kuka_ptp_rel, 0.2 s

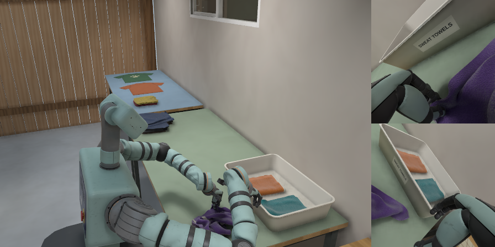R joints 67 50 -46 111 81 -100 83, 540 -121 168, -1 0 -100, 97 24 -1, 54, tips 13 6 104, 18 73 105, 4 73 105. L joints 68 38 -71 101 73 -116 144, 520 109 19, -3 -2 -100, -86 -50 4, 0, tips 12 -25 104, 18 -38 104, 3 -38 105. Torso joints 226. Base. Camera -46 -943 939, 34 86 -38, 92 -38 -3

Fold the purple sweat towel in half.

R: PTP_REL {A1 0.31, A2 -1.34, A3 -0.64, A4 -0.73, A5 -0.68, A6 0.09, A7 0.00}
R: GRIP(54.2)
L: PTP_REL {A1 -0.36, A2 2.74, A3 0.66, A4 2.80, A5 0.44, A6 0.32, A7 -1.14}
L: GRIP(0.0)
